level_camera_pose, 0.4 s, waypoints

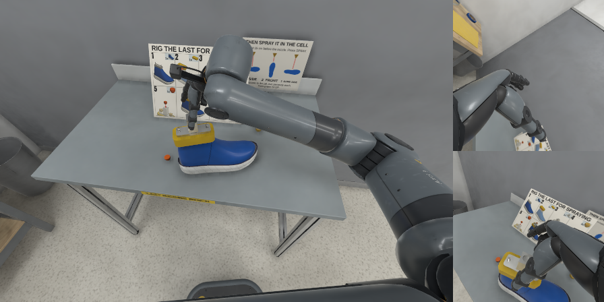R -101 338 416, -36 93 -8, -21 0 98, 68, tips 17 -10 123, 29 103 124, 6 45 85, -13 40 67. L -553 125 104, 44 -13 89, 88 -13 -45, 96, tips 17 13 122, 29 -106 123, 6 -107 125, -18 -107 121. Base. Head -4 51. Camera 594, 0 78 63, 100 0 0
R475584354464593492479500598068t500500500i500500500m500500500r500500500 L362531276544487589588487455096t500500500i500500500m500500500r500500500 B500500500 E500500

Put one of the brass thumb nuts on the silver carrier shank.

R476585355464593492479500598070i500497500m500498490 E501500
